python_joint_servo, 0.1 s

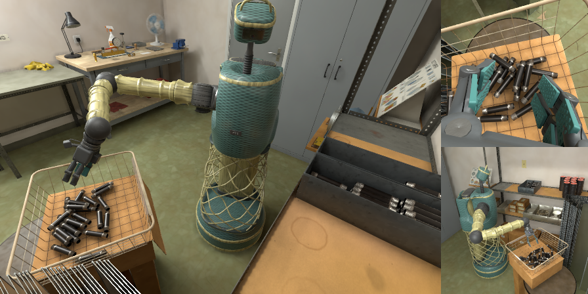R joints 114 81 68 120 60 87 117, 667 -557 952, 37 -41 -84, -92 -27 -28, 66. Torso joints 571. Base. Camera 1150 143 1587, -79 -18 -58, -26 96 6
arm.servo_j([1.985, 1.412, 1.179, 2.092, 1.053, 1.519, 2.048])
arm.gripper.move(0.066)
torso.move(0.571)
base.move(0.000, 0.000, 0.000)

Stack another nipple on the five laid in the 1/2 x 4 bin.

arm.servo_j([1.982, 1.411, 1.172, 2.078, 1.045, 1.525, 2.059])
